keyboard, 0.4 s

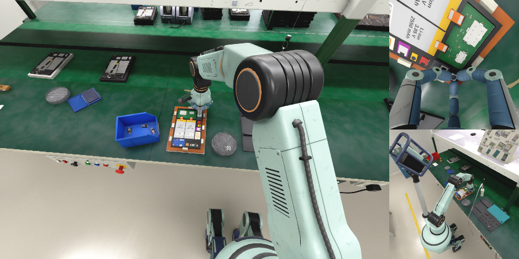R 25 608 486, 0 100 1, 6 -1 100, 12, tips 0 -14 132, 12 7 132, -12 7 132. Base. Head 5 58. Camera 636, 0 85 53, 100 0 0

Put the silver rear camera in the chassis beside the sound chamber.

> f2 w1 x12 middle 0 -1 -1
